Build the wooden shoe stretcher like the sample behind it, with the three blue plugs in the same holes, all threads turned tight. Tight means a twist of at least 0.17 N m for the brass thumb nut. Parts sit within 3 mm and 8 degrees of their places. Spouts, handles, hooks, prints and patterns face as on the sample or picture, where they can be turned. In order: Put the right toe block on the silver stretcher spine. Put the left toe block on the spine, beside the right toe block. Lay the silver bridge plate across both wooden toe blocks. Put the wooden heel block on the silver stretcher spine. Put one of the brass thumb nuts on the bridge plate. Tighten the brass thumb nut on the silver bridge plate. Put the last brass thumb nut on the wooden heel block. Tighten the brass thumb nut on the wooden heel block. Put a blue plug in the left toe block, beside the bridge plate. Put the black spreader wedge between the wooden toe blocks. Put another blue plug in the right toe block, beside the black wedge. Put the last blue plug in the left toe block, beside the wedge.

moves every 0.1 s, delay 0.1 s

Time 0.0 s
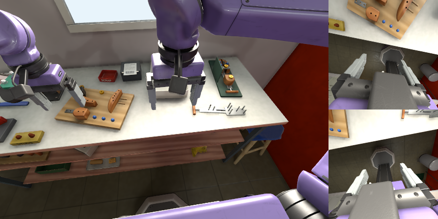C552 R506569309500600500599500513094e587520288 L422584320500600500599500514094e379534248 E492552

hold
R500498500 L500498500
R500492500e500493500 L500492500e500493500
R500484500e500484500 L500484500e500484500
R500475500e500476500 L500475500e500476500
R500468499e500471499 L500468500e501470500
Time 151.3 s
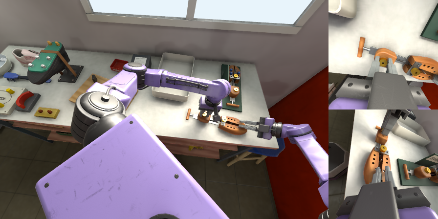C561 R597662320429555544510446584013e602594229 L553663333500600500597500475023e471605348 E548561

L501502501499572500500e499505497
L501502501499573500500
L501502501500573500500e499506497
L501502501500573500500
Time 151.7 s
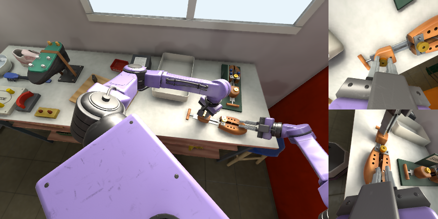C561 R597662320429555544510446583013e602594229 L553663333500600500551500414023e470606347 E548561

L501502501500573500500e499506497
L501502501500572500500
L501502501500572500500e500506497
L501502501500573500500
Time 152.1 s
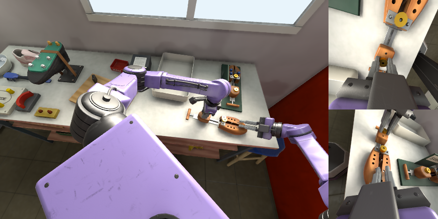C561 R597662320429555544510446583013e602594229 L553663333500600500474500403023e470607346 E548561

L501502501500573500500e500505497
L501502501500573500500e500505497
L501502501500573500500e500505496
L501502501500573500500e500505497
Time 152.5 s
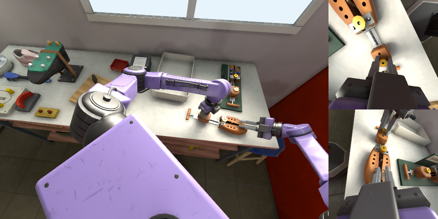C561 R597662320429555544510446583013e603594229 L553663333500600500413500451023e470608346 E548561

L501502501500573500500
L501501501500573500500e500504498
L501501501500573500500
L501501501500572500500e500505496
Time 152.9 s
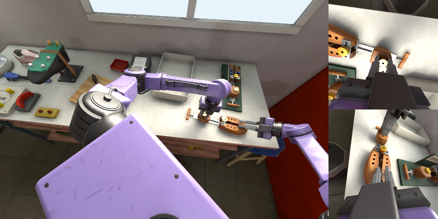C561 R597662320429555544510446583013e603594229 L553663333500600500404500528023e470609345 E548561

L501501501500572500500
L501501501500572500500e500505496
L501501501500573500500
L501501501500573500500e500505497
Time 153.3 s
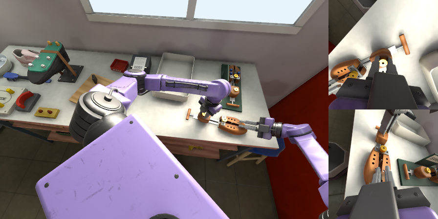C561 R597662320429555544510446584013e602594229 L553663333500600500452500588023e470610344 E548561

L501501501500570500500
L501501501500551500500
hold
L501501501500512500500
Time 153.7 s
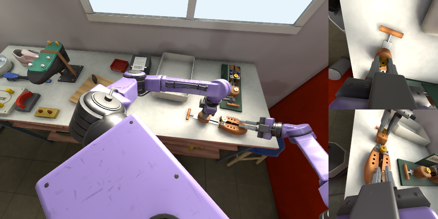C561 R597662320429555544510446584013e603594229 L553663333500600500524500597023e470611344 E548561

Le500503498
hold
hold
hold
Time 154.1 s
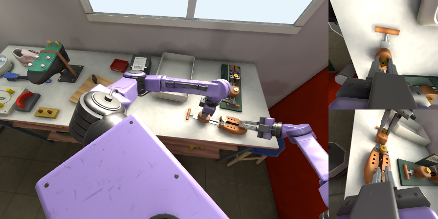C561 R597662320429555544510446583013e602594229 L553663333500600500534500594023e470611344 E548561

hold
L501501501500478500510
L501501501500457500507e500498501
L501501501500439500500e500498501
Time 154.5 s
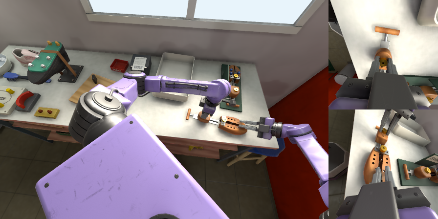C561 R597662320429555544510446583013e603594229 L553663333500600500531500595029e470611344 E548561

L501501501500432500500
L501501501500429500500e500498501
L501501501500432500500
L501502501500450500500
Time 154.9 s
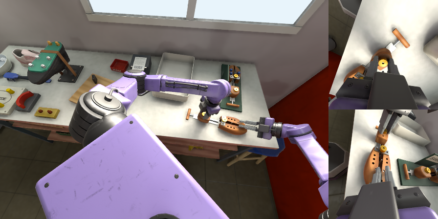C561 R597662320429555544510446583013e602594229 L553663333500600500463500593030e470611344 E548561

hold
hold
hold
hold
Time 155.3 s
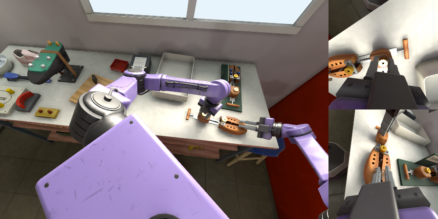C561 R597662320429555544510446584013e602594229 L553664333500600500427500569030e470610345 E548561

hold
L501500501500521500470e500504498
L501500501500543500500
L501501501499561500500e500505497
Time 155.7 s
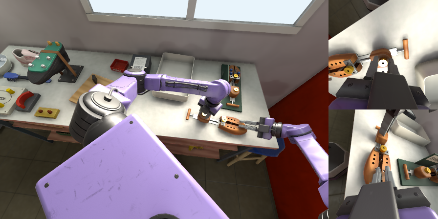C561 R597662320429555544510446584013e602594229 L553663333500600500429500571022e470610345 E548561

L501501501499568500500
L501501501500570500500e501504497
L501501501500568500500e500504497
L501501501500551500500
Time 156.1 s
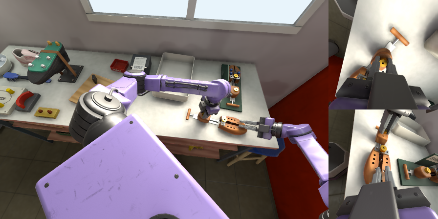C561 R597662320429555544510446584013e602594229 L553663333500600500490500600022e470611344 E548561

hold
hold
hold
hold
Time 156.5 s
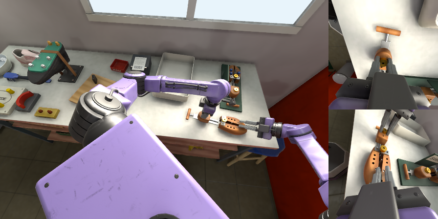C561 R597662320429555544510446584013e602594229 L553663333500600500531500595022e470612344 E548561

hold
L501500500500482500510e501500500
L501500500500461500509
L501501501500443501500e501498501
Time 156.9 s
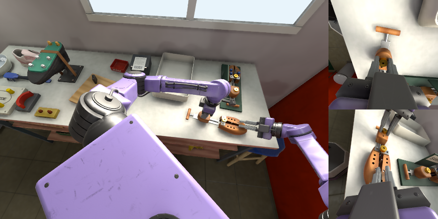C561 R597662320429555544510446584013e602594229 L553663333500600500529500596032e470612344 E548561

L501501501500435501500
L501501501500432500500e501499501
L501500501500432500500
L501500501500432500500e499499501
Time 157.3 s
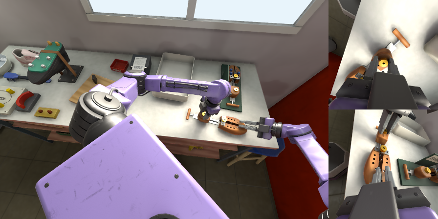C561 R597662320429555544510446584013e602594229 L553663332500600500465500594031e470611344 E548561

L501500502500435500500
L501501501500452500500
L501501501500472500500
L501501501
